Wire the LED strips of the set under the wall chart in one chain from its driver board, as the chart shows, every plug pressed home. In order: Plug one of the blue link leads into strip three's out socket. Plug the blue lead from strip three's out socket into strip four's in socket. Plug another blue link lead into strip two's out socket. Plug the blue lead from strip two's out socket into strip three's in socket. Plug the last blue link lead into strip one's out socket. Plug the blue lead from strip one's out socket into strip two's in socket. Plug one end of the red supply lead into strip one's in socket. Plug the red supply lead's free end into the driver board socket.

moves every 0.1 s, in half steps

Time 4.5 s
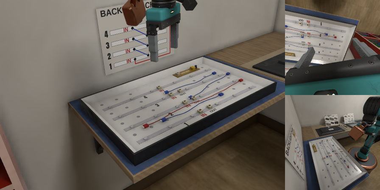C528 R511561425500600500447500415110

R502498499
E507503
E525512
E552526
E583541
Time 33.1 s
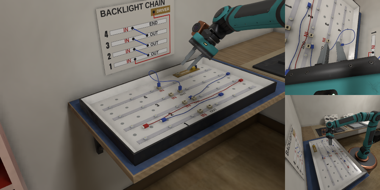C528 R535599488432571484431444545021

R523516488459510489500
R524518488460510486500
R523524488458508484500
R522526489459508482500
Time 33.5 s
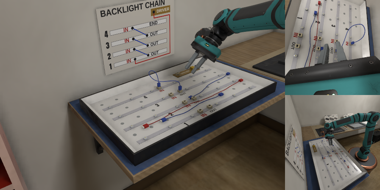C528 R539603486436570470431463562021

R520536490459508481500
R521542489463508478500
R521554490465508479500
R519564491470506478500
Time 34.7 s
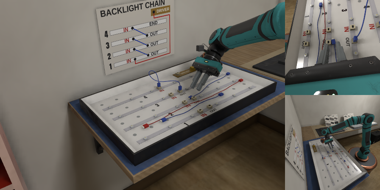C528 R545622484446568450432500574021

R492520496502494499500
R489526495500494500500
R492524495500496500500
R497520495
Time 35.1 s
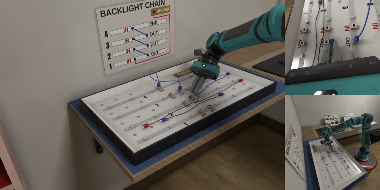C528 R543626484448568449430500571007

R499516494
R500510496
hold
hold
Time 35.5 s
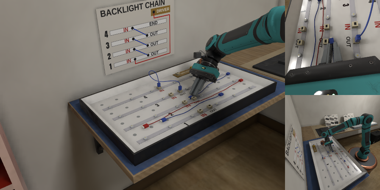C528 R543629483448569449430500571007

R501496497500500500493
hold
hold
hold
hold
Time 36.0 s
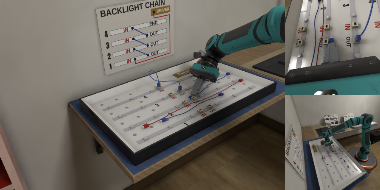C528 R543628483448568449430500571000

R497496502
R493496507
R486496511
R483496515
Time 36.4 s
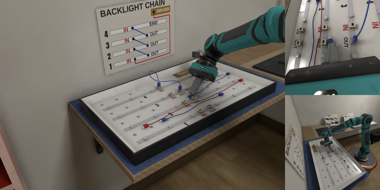C528 R541628485448569449430501571000

R484498512
R487498510
R493498504
R498496501501500502523
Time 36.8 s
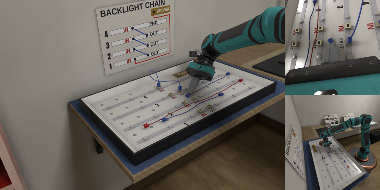C528 R539628487448569449430500571000

hold
hold
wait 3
R493498488498492501500
R486498478495484503503
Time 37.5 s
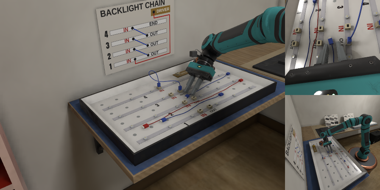C528 R539628487448568448429500570023

R484498474494480506500
R487498477494482506495
hold
R498498492498494501500
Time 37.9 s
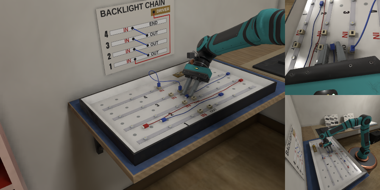C528 R536629483453565440422500562021

hold
R501496497
hold
R499496498500500500479
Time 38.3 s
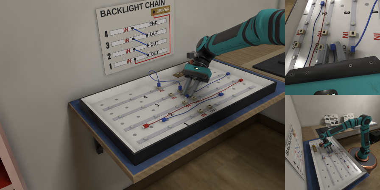C528 R536628483453565440421500562021

hold
hold
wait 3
R503476496505500506500
R502458495512500512500
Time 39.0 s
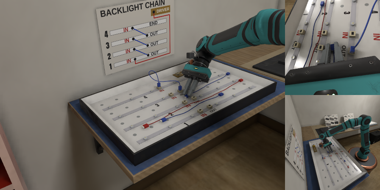C528 R536628483453564440421499561012

R506454493521498521500
R504468491528498524500
R507482492533496527500
R506488491535498526500
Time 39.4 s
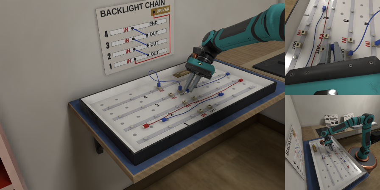C528 R537622482444566449422479559012

R506488491537496526500
R505490494538496523500
R505490493541496520500
R504492493542496517500
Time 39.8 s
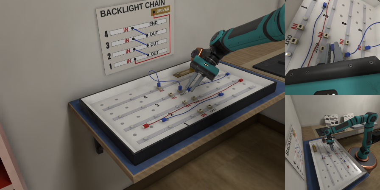C528 R538620481436567463425455548012

R505492491542496516500
R506492492542496514500
R507494493543496511500
R507494492544496508500
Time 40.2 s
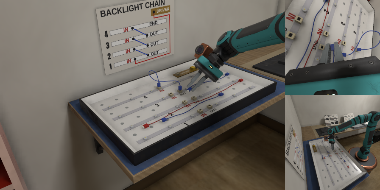C528 R539620480430569479429437532012

R504494491544494505500
R503494492544494503500
R504496493546494500500
R505496493545494498500
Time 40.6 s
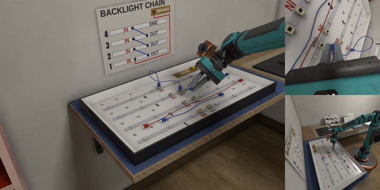C528 R539619479429570496430430511012

R507496493545494494500
R506496494544494492500
R506496496543494490500
R505498495543492488500
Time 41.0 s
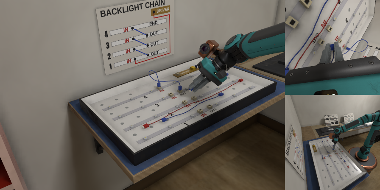C528 R540619478432572513427433488012

R505498495541492485500
R504498494541492483500
R506496493539492480500
R506496494538492478500
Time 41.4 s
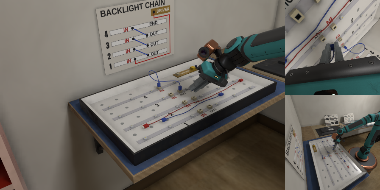C528 R541619478438573528422446468012

R505498494536492475500
R506498495535492474500
R506498494533490471500
R507498495531490471500
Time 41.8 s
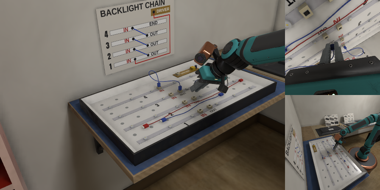C528 R542619477448575541417468454012

R506500495528490469500
R508504495526490467500
R506512494521492471500
R504520495516494476500
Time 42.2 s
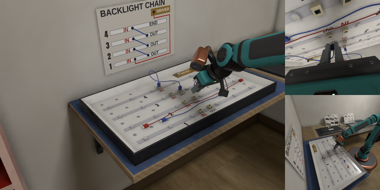C528 R543620477460576551416493446012

R503518497510496487500
hold
hold
hold
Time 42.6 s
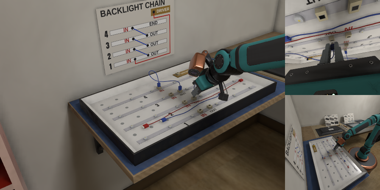C528 R544623477464576553417500444012

R499502497
R499508497
R499512497498500499500
R501512498
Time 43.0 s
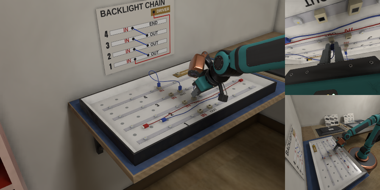C528 R543624476464577553417500444012

R501510498
R501512498
R501514498
R501518498
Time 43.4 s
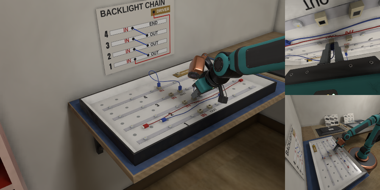C528 R543626476464577553417500444012

hold
hold
hold
R501504498
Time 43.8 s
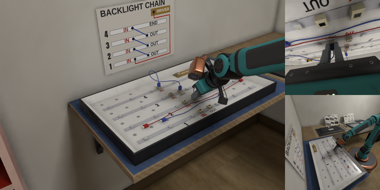C528 R543626476464576554417500444012

R501498498498500499515
R501498498498500499509
hold
hold
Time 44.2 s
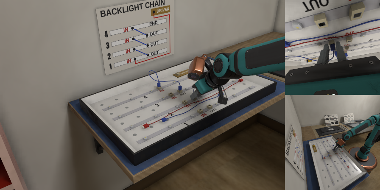C528 R543627476464577553417500444021

hold
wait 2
R512472483
R523448470501498498507
R533434477508492490500
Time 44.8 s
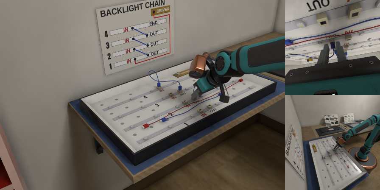C528 R545623474464577553417500444027

R534444499513486479500
R532464523518480470500
R532478533519478466500
R532486536518478465500
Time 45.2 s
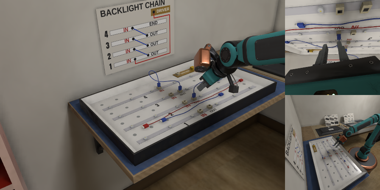C528 R551615476470577557425518436028

R533488535517480465500
R531488536516480465500
R530488534515478462500
R531492535512478462500
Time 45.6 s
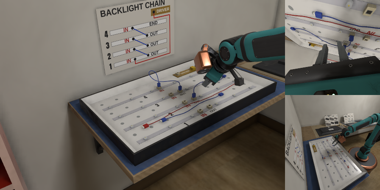C528 R556614483479576561441540430028

R531494535512478461500
R530494534509480461500
R531492533508480461500
R529494534507480462500
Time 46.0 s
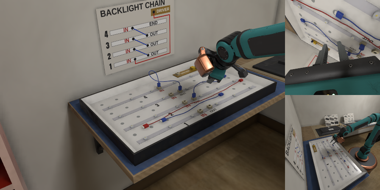C528 R562613490489577563463556426028

R530494536506478462500
R529496535503478460500
R529496533501478460500
R528496532500480460500
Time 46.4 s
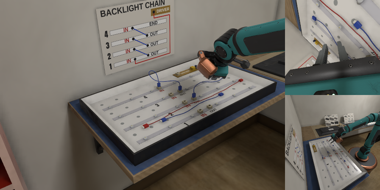C528 R567613496499576564488564424028

R528496534500480462500
R527498535499480460500
R528498535496480460500
R526498534495478460500
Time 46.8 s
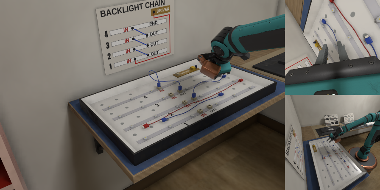C528 R571613502508576564511563423028

R527500534493478462500
R528500533492478463500
R526502533489480461500
R527502533489480461500
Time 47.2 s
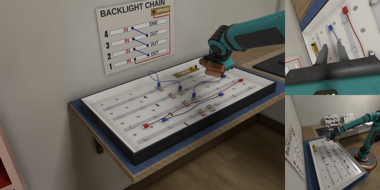C528 R576613509517576562536554424028

R526502535488480461500
R526504534485480464500
R525506534485480464500
R526508533484480465500
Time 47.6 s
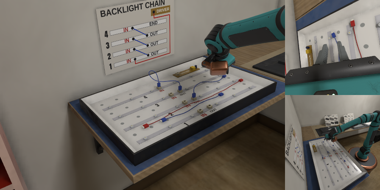C528 R581614516528576558559534427028

R525510535483480465500
R524514535480480466500
R525518534479480467500
R522526527482482472500
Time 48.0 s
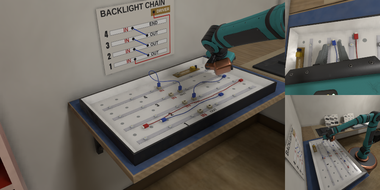C528 R586617523537576553573511433028

R516532520486488480500
R508524510
R503510503498498494500
hold
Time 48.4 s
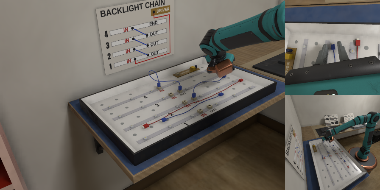C528 R588622526542576551577500437028

hold
hold
R499506498508502494491
R497514497518504487500
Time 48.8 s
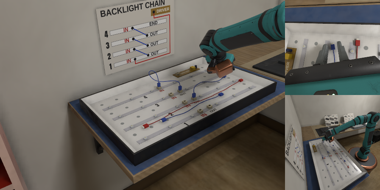C528 R588622526542574552577500437019

R497520497519504485500
R499520498516504488500
R503518501
R503516501505502497500
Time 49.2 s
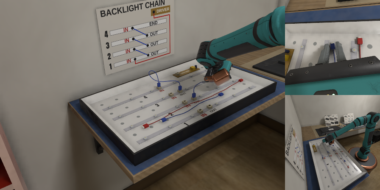C528 R587626526549566557576500435019

R503508501
hold
R503500496
R504500495
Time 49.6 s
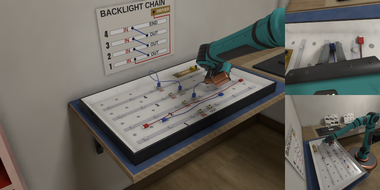C528 R587628526550564558576501434019

R507500496
R507500501
R505500502
R503498501
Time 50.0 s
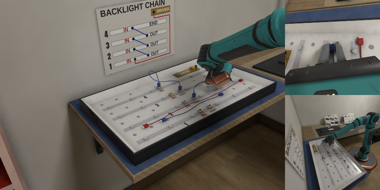C528 R589628526550565558576501434019

hold
R502498499500500500481
hold
hold
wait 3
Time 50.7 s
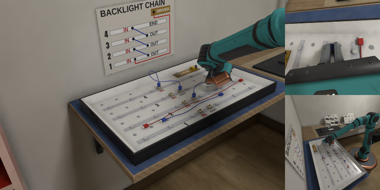C528 R589628527550565558576501434012

R497466495502500504500
R492440493505502506500
R481424485513506516500
R471436479518510527500
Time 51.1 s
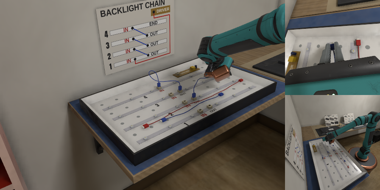C528 R587619525547565560574508433012

R463452474521512534500
R462462474521514537500
R461470473520514537500
R462476474519514538500
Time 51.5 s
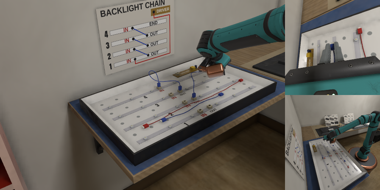C528 R580613521538566564563533429012

R461478474518512538500
R462480473515512539500
R460482472514514540500
R462484473511514541500
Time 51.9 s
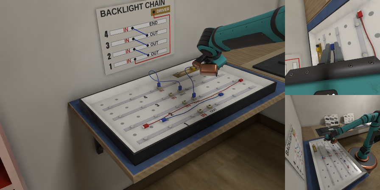C528 R572610516527568568546553429012

R461486475512514540500
R461486474509514541500
R460490473508514541500
R459492473507514539500
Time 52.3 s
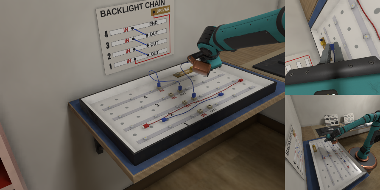C528 R565609512516569570524566429012

R459492472504516540500
R458494471503516540500
R458494473501516542500
R457496474500516542500
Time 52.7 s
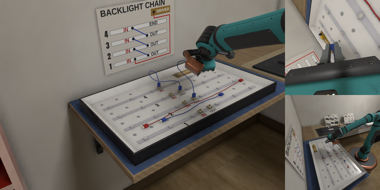C528 R557608507506571570499570429012

R458496473499516542500
R456496473498516540500
R457498472496516540500
R457500473495516540500
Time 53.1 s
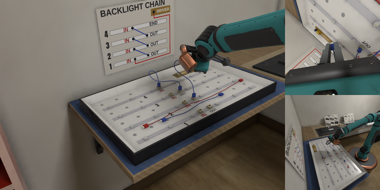C528 R549608503495572569474566429012

R458502472492516540500
R456502471491518538500
R455502472489518538500
R453504472488518537500
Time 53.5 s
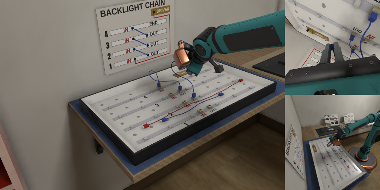C528 R541609498486574566451553430012

R456506473487518539500
R456508472487518537500
R455510471486518537500
R453512472483518536500
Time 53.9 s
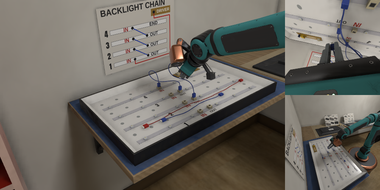C528 R533611494476575562433533433012

R454514470482520536500
R454518471479520535500
R455528472479520532500
R457538473481518528500
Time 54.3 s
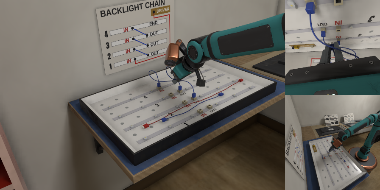C528 R525615489467576556420510440012

R468546481486512521500
R483546489492506512500
R495530494496502505500
R499514496
